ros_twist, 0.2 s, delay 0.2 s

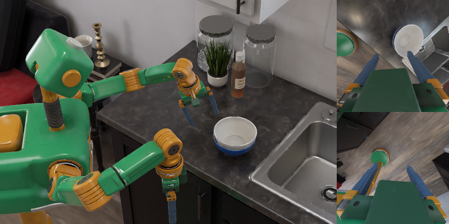R 347 -253 311, 0 0 -100, 0 -100 0, 80. L 500 200 192, 31 5 -95, 93 17 31, 79. Camera 292 -1168 1462, 5 74 -67, 99 -10 -3

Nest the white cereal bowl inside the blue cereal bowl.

finished: true
